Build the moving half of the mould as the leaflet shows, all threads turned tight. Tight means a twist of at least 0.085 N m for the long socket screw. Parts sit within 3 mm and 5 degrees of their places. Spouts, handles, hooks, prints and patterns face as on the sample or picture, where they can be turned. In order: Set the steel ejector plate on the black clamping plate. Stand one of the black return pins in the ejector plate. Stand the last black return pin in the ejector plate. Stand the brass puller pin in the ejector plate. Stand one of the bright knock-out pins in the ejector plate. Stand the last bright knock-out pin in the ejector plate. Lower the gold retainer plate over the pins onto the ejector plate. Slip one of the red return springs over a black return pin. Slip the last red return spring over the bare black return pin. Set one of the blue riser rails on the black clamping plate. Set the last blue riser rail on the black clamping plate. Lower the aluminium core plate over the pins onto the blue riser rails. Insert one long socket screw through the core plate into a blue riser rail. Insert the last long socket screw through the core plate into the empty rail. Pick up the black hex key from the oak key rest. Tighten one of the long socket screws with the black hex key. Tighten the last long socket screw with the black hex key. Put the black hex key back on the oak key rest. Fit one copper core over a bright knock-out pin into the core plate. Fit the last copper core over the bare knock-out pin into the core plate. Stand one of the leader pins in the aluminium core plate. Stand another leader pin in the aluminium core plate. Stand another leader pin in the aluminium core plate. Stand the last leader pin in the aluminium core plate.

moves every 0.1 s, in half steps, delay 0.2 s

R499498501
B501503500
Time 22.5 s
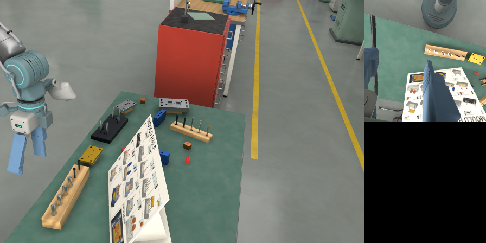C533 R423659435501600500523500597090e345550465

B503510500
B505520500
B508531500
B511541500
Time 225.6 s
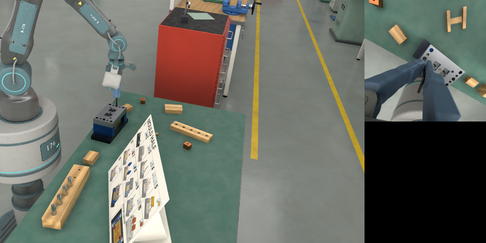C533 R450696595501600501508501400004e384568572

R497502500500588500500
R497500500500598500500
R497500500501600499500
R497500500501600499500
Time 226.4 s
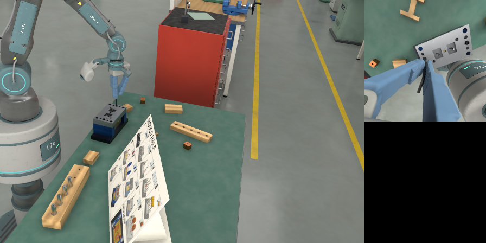C533 R449697595501600500411501455004e384568572

R499500499501536499500
R499500499501534499500
R499500499501534499500
R499498501499534499500
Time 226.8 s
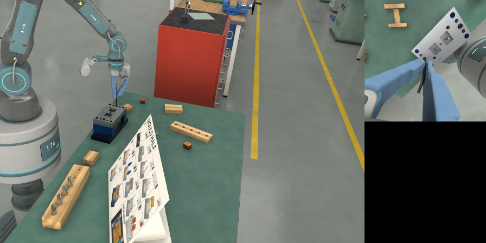C533 R449697595501600501402501482004e384568572

R499498501499530499500
R499498499501518499500
hold
hold
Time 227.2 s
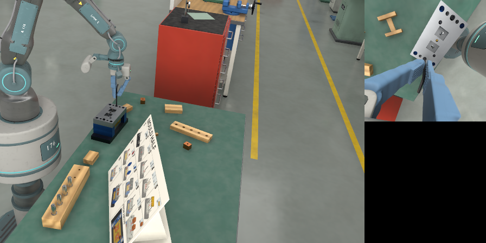C533 R449697595501600500400501502004e384568572

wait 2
R499500499
hold
R500502500
hold
R499498499
R497500500
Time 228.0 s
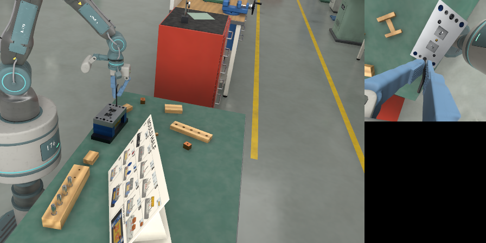C533 R450697595501600500400501502004e384568572

hold
hold
hold
hold
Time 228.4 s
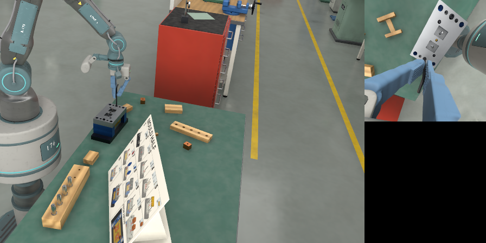C533 R449697595501600500400501502004e384568572

hold
R500502500
R500502500500506500500
R500502503500538500500
R499500501501576499500
R500500503501596499500
R499500501503600497500
R501500501501600499500
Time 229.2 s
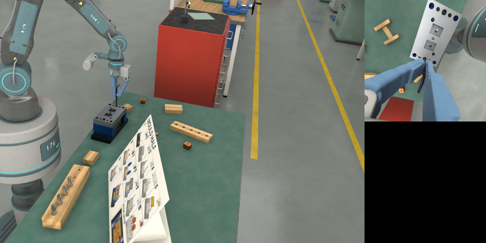C533 R450697595501600500406501535004e384568572

R500500500503600497500
R501500501501602499500
R500500500503602497500
R500500503500600497500
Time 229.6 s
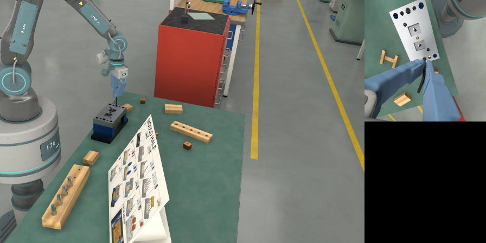C533 R450697595500600500450500587004e384568572

R499500501501582496500
R500500500501546499500
hold
hold
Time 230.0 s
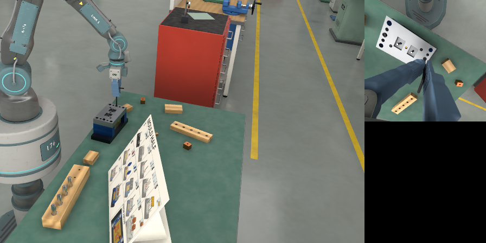C533 R450697596501600499510501600004e384568572

R499500501500502497500
hold
hold
hold
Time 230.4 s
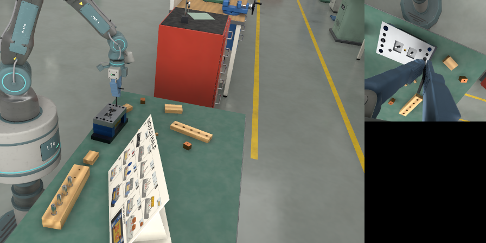C533 R450697596501600499513500599004e384568572

hold
R500500500501504499500
R500500500501534499500
R500500500501572499500
R500500500501594499500
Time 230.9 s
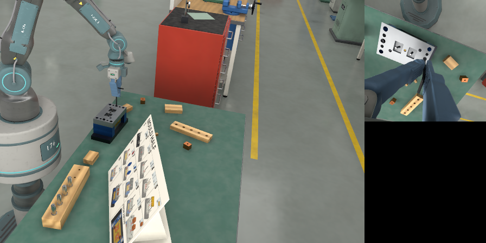C533 R450697596501600499520500598004e384568572

R501500499501600499500
R501500499501600499500
R501500499501602499500
R499500499500600497500
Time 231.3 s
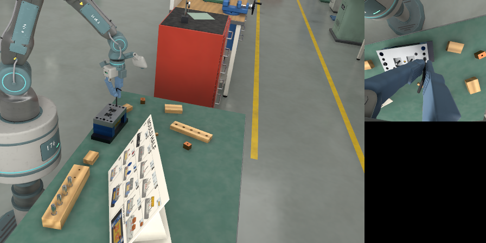C533 R450697595500600500577500564004e385568572

R499500499500582497500
R497500500500558497500
R499500499501540499500
R499500499501534499500
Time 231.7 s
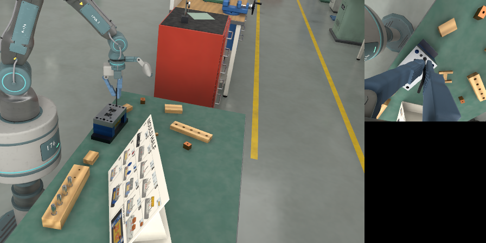C533 R450697595501600500599499513004e385568572

R500500500500534500500
R499500501499534499500
R499500501499534499500
R500500500501526499500
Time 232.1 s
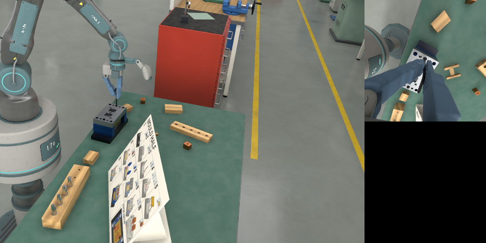C533 R450697595500600499599500489004e385568572

hold
R499500501501504499500
hold
hold
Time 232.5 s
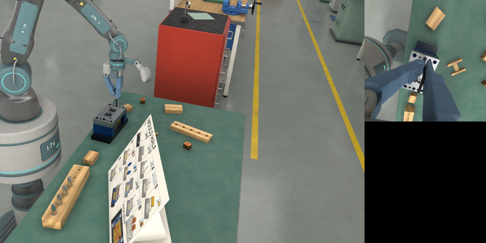C533 R450697595500600499597500478004e385568572

hold
R500502500
hold
R497502500
R497500500
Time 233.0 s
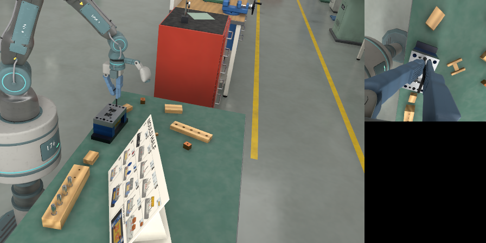C533 R450697595501600499597499478004e385568572

hold
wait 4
R499498501
R499496501501492499500
R499494501501454501500
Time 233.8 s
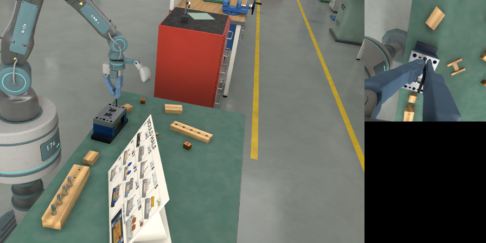C533 R450697595501600499597499477004e384568572

R499496501501412501500
R497498500501386501500
R497498500501382501500
R496496499501382501500
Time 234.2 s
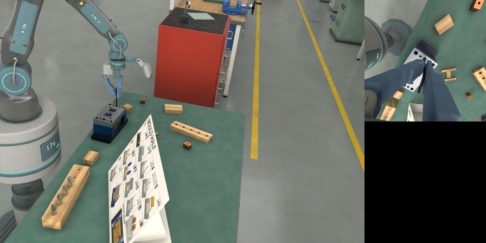C533 R450697596500600500596500528004e385568572

R496496499501382501500
R496498499501380501500
R496498499500380500500
R497498500499380501500
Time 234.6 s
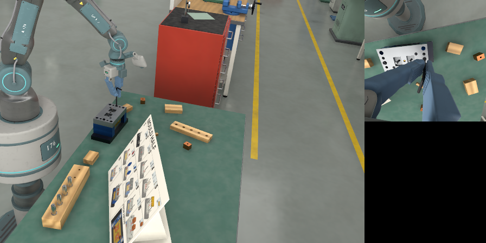C533 R450696596500600500544500590004e384568572

R499496499500382503500
R497498497500382503500
R497498497500380503500
R496498499499380501500
